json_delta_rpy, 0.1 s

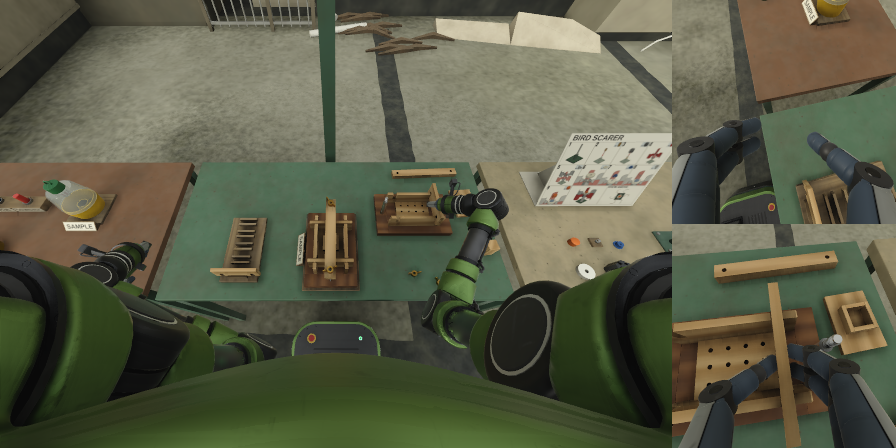R 588 -391 112, 55 -9 -83, -5 -100 7, 6, tips 0 -13 144, 12 10 146, -12 10 146. L 301 558 243, 16 51 -85, 95 -31 0, 50, tips 0 34 145, 12 -33 146, -12 -33 147. Base. Head 0 62. Camera 97 0 875, 47 0 -88, 0 -100 0

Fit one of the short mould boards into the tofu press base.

{"right": {"position": {"x": 0.0, "y": -0.1, "z": -1.2}, "rotation": {"roll": 0.0, "pitch": 0.0, "yaw": 0.2}, "grip": 0.00}, "left": {"grip": 0.40}}
